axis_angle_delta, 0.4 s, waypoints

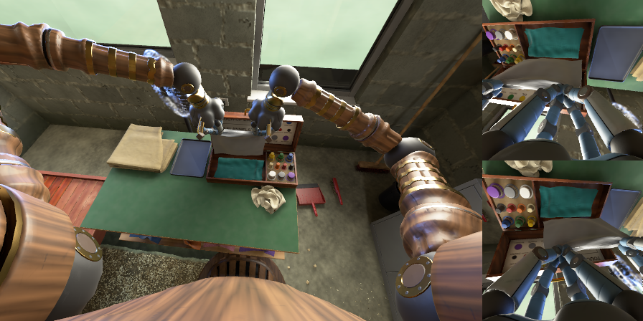R 626 -31 1119, 20 19 -96, 66 70 28, 0, tips 0 -10 181, 10 0 184, -3 4 181, -16 -1 181. L 625 137 1114, 19 -19 -96, -66 70 -27, 0, tips 0 10 181, 10 0 182, -1 -8 183, -14 -3 179. Camera 105 3 1708, 53 4 -85, 7 -100 0

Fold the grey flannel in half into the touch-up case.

right position: 0.2 -0.3 -0.1; rotation: -0.03 0.93 -0.37 0.7; thumb: 0.0 1.7 -0.9; index: -2.7 0.0 -1.5; middle: 0.3 -2.1 -1.2; ring: 2.3 0.0 -1.3
left position: 0.2 -0.3 0.0; rotation: 0.22 -0.95 -0.20 0.2; thumb: 0.0 -1.6 -0.9; index: -2.3 -0.1 -1.4; middle: 0.2 2.4 -1.3; ring: 1.7 0.3 -1.0
